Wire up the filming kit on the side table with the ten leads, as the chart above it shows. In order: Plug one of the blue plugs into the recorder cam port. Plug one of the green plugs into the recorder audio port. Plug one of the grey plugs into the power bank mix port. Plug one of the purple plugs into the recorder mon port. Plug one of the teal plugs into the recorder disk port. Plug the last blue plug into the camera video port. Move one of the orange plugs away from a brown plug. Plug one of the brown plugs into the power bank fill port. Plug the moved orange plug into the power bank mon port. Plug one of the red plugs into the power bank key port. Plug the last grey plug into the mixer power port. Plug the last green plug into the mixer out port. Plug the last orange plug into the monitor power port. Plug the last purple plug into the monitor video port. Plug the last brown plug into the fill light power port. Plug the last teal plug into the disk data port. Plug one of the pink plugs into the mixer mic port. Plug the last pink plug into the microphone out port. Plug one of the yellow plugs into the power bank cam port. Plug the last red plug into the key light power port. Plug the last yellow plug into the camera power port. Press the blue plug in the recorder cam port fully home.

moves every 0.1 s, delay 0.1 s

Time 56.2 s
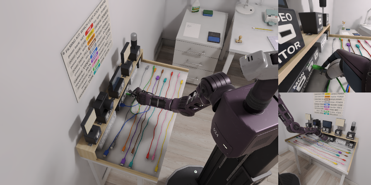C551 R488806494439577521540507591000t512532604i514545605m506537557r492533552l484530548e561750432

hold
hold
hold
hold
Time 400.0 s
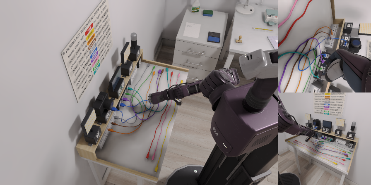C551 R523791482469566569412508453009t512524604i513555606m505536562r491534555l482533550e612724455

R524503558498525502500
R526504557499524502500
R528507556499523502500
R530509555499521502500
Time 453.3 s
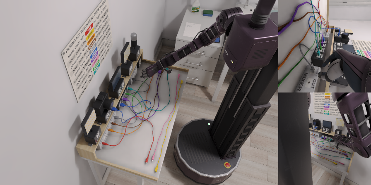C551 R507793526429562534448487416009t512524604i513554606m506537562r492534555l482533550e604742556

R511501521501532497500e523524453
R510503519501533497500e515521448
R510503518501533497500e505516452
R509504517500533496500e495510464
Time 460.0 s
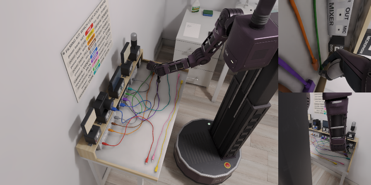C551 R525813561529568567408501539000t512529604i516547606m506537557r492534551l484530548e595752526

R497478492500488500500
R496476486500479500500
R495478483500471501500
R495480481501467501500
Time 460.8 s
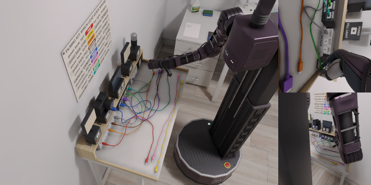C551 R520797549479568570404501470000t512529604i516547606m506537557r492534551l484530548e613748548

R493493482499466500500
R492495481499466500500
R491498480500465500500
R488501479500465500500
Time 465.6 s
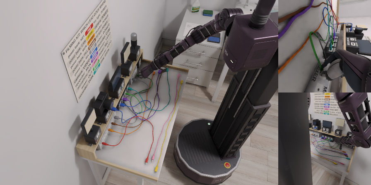C551 R501805534435567535453500412000t510529604i515546606m506537553r492535548l483531546e592738558

R496499501
R496499500
R497500500
hold
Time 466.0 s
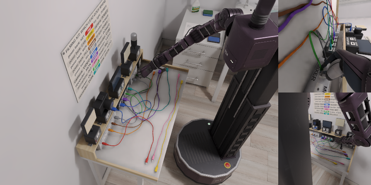C551 R499805535435568534453499412000t510529604i515546606m506537553r492535548l483531546e590737558

hold
hold
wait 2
R498499500500498500500t502506499i499494498m500500509r500499507l499502503
R497499501499496500500t504513496i501487495m500500507r500499505l499502502
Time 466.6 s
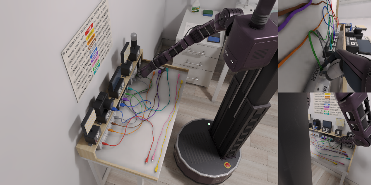C551 R499805535435568534453499412000t510529604i515546606m506537553r492535549l483531547e589737559

R496499502499496500500t504521492i503480490m500500503r500500501l500501500
R495499503499496501500t505528487i505475486m500500497l501500498
R494499502499497501500t505531485i505473484m500500497l501500498
R493499502499498500500t505532484i506473484m500500497r500500498l501500498
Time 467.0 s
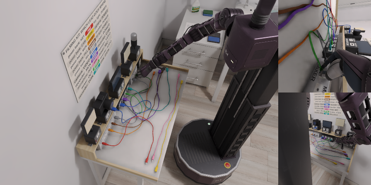C551 R498805535432568529459498409000t511528604i514545605m506537557r492534551l483532547e587735560

R494499502500498500500r500500498l500500498
R494499502500498500500m500500498r500500498
R494499502m500500498r500500498l500501498
hold
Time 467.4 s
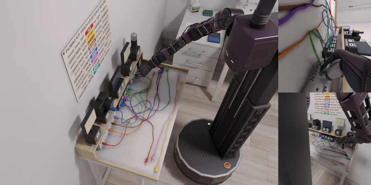C551 R498805535432568526461497408000t511528604i514545605m506537555r492534549l482532545e585734560

hold
Rt505535481i506469480m500501499r500501499l500501499
Rt506536480i507469479
R494500501
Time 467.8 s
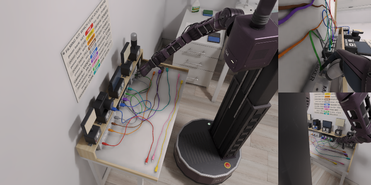C551 R498805535432568526461497408000t511529604i514545605m506538553r492535547l482534543e585734560

R493500501500499501500t505535480r499501499l500501500
R492500501
R491500502
R491500502501499500500
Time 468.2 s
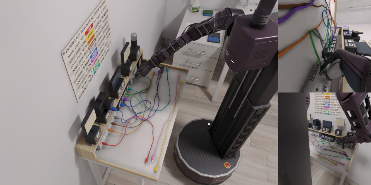C551 R497805535431568525462496408000t511529604i514545605m506538553r491536547l482535543e585734560

R490500502
hold
Rt507536481i507469479
hold
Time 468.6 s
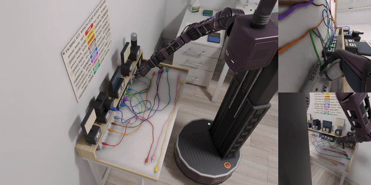C551 R496805536431568525463497407000t510528604i514544605m506538553r491536547l482535543e583733560

hold
hold
R496499501t503520493i503483492
R497499501t499500500i500499500
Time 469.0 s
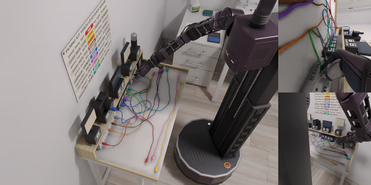C551 R496805535431568525463497407001t510528604i514545605m506538553r491536547l482535543e583733560

R499499501t500498500i500502500
R501499500500500500500t500496500i500504500
R503497499t501494499i500507499m500500502r500500501l500500501
R505493498t502496500i499508500m500500503r501497503l500499503
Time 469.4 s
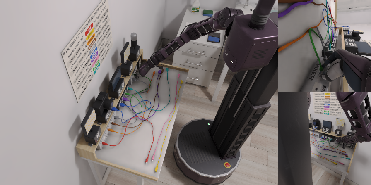C551 R496805536431568525463497407007t511524604i514549605m506538553r491536547l482535543e584733561

R509488496t502499500m500500504r500498505
R512483495500501500500t501501500i499502500m500499506r500499503l501499504
R515478493500507500500i499500500r500500502
R517475492500515500500t500501500m500499504r500500502l501499503
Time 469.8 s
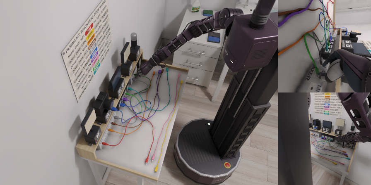C551 R501798534433568528459497409011t512523604i513555605m506537560r492534551l482534548e590731566

R518480495500523500500
R519488500501529500500m499500502r500500502
R517496504501533500500r500500502l500500501
R516500506501533500500e523530461
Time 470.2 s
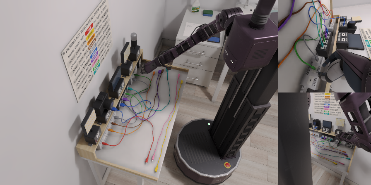C551 R508793535448569550429497430010t512523604i513555605m505536562r492534554l482533549e603741558

R514504506501533499500r500500502
R513505505501533499500r500500501
R513507505501533499500
R512507505501532500500
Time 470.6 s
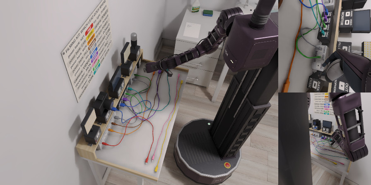C551 R514794538473569567407499464010t512523604i513555605m505536562r492534555l482533550e608749546

R512509505501533500500
R512511506501532499500
R512513505501529499500
R511514504501524499500
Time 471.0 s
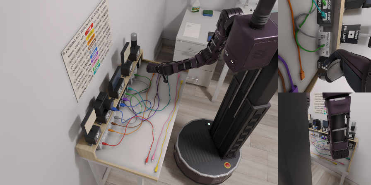C551 R522799542509569572401500513010t512523604i513555605m505536562r492534555l482533550e604754525

R507514503500515500500
R503513501500507500500
R501508500
hold
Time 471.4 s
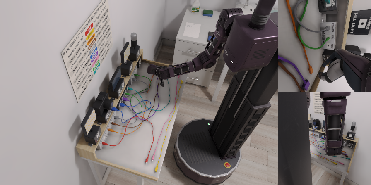C551 R524803543519568570404500527010t512523604i513555605m505536562r492534555l482533550e602754521

hold
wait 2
R502504504502500499500
R503510509504500498500
R503516510505501497500
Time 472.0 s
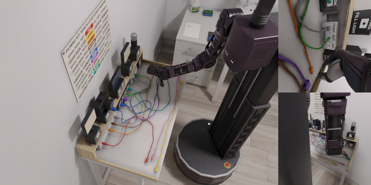C551 R524805544520567572404501526010t512523604i513555605m505536562r492534555l482533550e601754521

R502518507505501497500
R501516504504500498500
R500511501
R501508500
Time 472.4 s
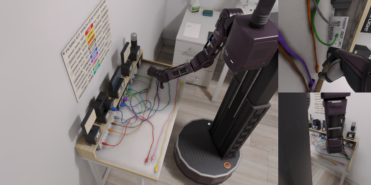C551 R525811547522562575404502527010t512523604i513555605m505536562r492534555l482533550e597753521

R501507499
hold
R500501499
hold
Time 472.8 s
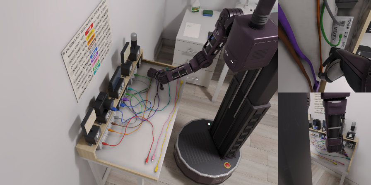C551 R525814547522562575404502527010t512523604i513555605m505536562r492534555l482533550e596753520

hold
R500500499
hold
R500500499
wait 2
Rt500504500i500496500
hold
Rt501504500i501495500
Rt501504500i501495500
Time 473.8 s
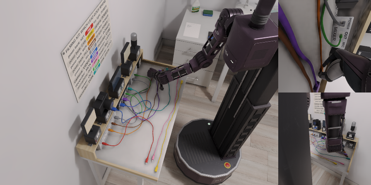C551 R525814547522562575404502527006t512526604i513553605m505536562r492534555l482533550e596753520

Rt500504500i501494500
Rt500499500
Rt500507498i501491497m500500499r500500499
Rt502516494i503483493m501500497r500500498l500500498
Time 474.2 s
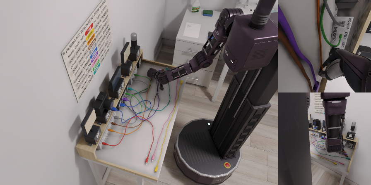C551 R525814547522562575404502527004t513527605i513550606m505536562r492534555l482533550e596753520

Rt503523490i504479489r500500497l501500498
Rt503522491i504480490m500500497
Rt503522491i504478490m500500497r500500498l501500498
Rl502498500
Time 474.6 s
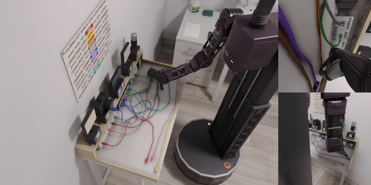C551 R525814547522562575404502527001t513530604i514549605m506537559r492533553l483533548e596753521

hold
hold
hold
Rt502521491
hold
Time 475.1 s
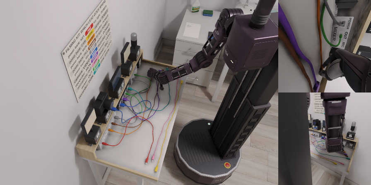C551 R525814547522562575404502527001t513529604i513549606m506537557r492533552l484531548e596753520

hold
hold
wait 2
R500497499
R501493498
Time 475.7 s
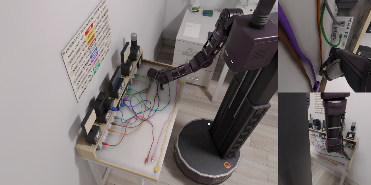C551 R525814547522562575404502527001t512529604i513549606m506537557r492533552l484531548e596753520

R501484493500498500500
R503478484500495500500
R506473468501489500500
R507471453501482500500e528504500
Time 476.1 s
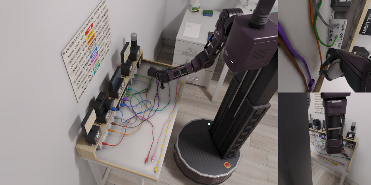C551 R525807543519562576402502522001t512529604i513549606m506537557r492533552l484531548e603755520

R505471445500476500500
R501471442500471500500
R495471443500468500500
R489472446500467501500e502498513
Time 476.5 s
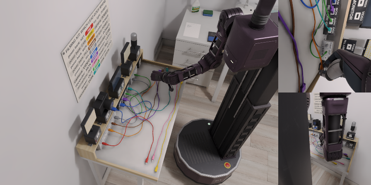C551 R526795521491562578401502487001t512529604i513549606m506537557r492533552l484531548e612755522

R483473448500467501500e490497520
R480474451500466500500e480496521
R475474453500466500500e473494520
R471474454500466500500
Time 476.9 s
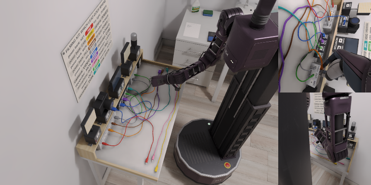C551 R518784500457562566417502444001t512529604i513549606m506537557r492533552l484531548e605754529

R465475456500467500500
R459476458500468500500
R454478461500471500500
R453481466499476500500
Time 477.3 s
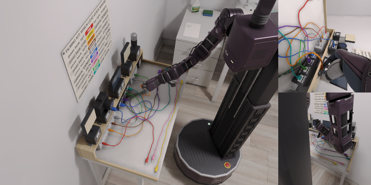C551 R503774482432561541450502413001t512529604i513549606m506537557r492533552l484531548e586748533

R457487478499483500500
R464493490499490500500
R475497499500495500500
R486499502
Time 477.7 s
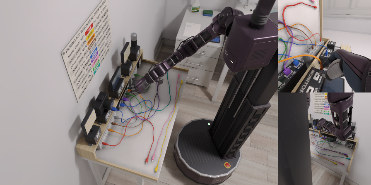C551 R487770473425562525469502405001t512529604i513549606m506537557r492533552l484531548e571740532

hold
hold
hold
hold
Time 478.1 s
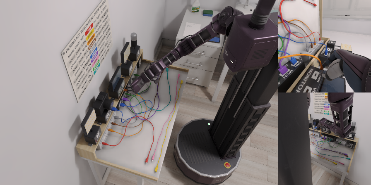C551 R485770474425562525470502405001t512529604i513549606m506537557r492533552l484531548e570740532

hold
hold
hold
R501500499
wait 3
R498505500497500500500
R495511502494500499500
R494514503492500499500
R493513503492500499500
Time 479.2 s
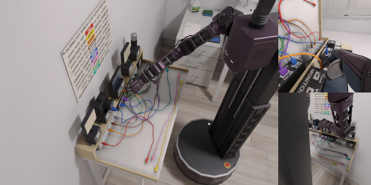C551 R483773474426564521470497405001t512530604i513549606m506537557r492533552l484531548e570740532

R494508502
R495503501498500500500
hold
hold
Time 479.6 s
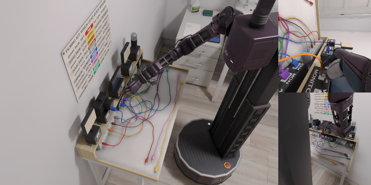C551 R481776475426565517470491405001t512530604i513549606m506537557r492533552l484531548e569739532

hold
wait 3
R500500500501500502500
R499499500503500503500
R498499500
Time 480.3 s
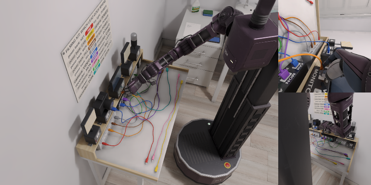C551 R481776475426565517470491405001t512530604i513549606m506537557r492533552l484531548e570739532

R497499500
R497500500
R498500500
R498500500
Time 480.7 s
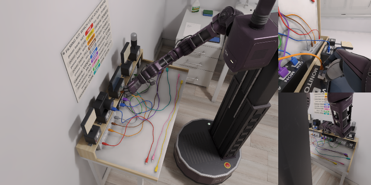C551 R479776476425563519470493405001t512530604i513549606m506537557r492533552l484531548e569739531

hold
hold
hold
hold
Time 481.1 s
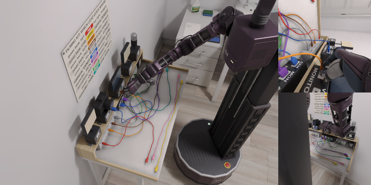C551 R479776476425563519470493405001t512530604i513549606m506537557r492533552l484531548e569739531

Rt501512496i502487495m500500504r500501503l499502502
Rt503524490i505475488m500500502r500501501l499501501
R498500501502499500500t505534481i507466478m500500499r500501498l500501499
R498500501505498499500
R497500501506498498500m500500497l501500498
R496499501505498498500m500500497r500500498l500500498
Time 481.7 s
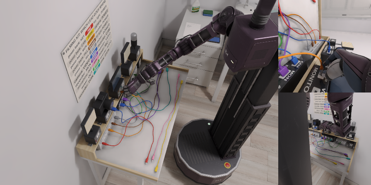C551 R479776476425563520472497404000t512530604i514549605m506537557r492534551l483532547e567737532

R495500502505498499500r500500498l500500498
R494500502504498499500
Ri507466479m500500498r500500498l500501498
hold
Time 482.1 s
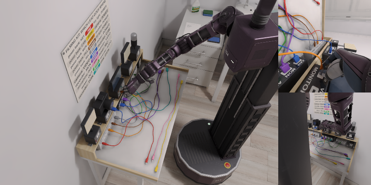C551 R479776476425563521475503403000t512530604i514549605m506537555r492534549l483532545e565735532

hold
R495500502497500501500t505533482m500501499r499501499l500501499
R495501503494500503500
R495501503492500503500
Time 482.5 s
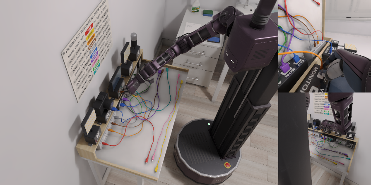C551 R479776476425563519475500403000t513530604i513549606m506537553r492535548l482534544e566736533

R495501503492500503500
R494501502495500502500
hold
hold
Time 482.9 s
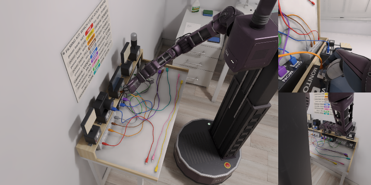C551 R479776476423562514475491403000t514530604i513549606m506538553r491535548l482534543e567737534

R495501502
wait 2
R495501502500501500500t503534481i508465477r500501499l500501499
hold
R494501502
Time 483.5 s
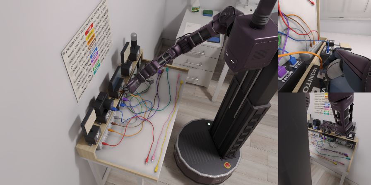C551 R479776476423562514475490404000t514530604i513549606m506538553r491536547l482535543e567737534

R493501502501500500500
R493501503502500500500
R492501503
R492502503502501500500
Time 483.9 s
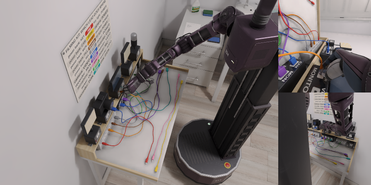C551 R478776476423562514475492403000t514530604i513549605m506538553r491536547l482535543e566736534

R491502503
hold
R492501503501500500500
hold
